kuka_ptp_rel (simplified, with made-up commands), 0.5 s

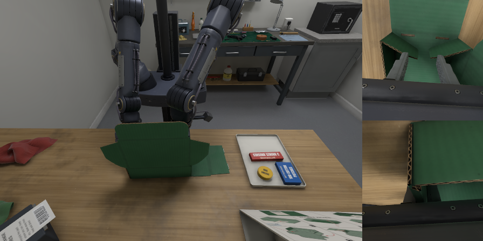R joints -43 61 -38 109 -28 -8 48, 541 -83 887, 54 3 -84, -6 100 0, 12. L joints -9 48 4 89 -30 52 -53, 514 112 936, 0 1 -100, 100 7 0, 50. Torso joints 576. Base. Camera 916 135 1422, -76 -5 -65, -4 100 -2

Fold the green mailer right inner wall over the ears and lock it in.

R: PTP_REL {A1 -4.52, A2 3.25, A3 -4.20, A4 -0.19, A5 2.22, A6 0.47, A7 0.15}
R: GRIP(34.4)
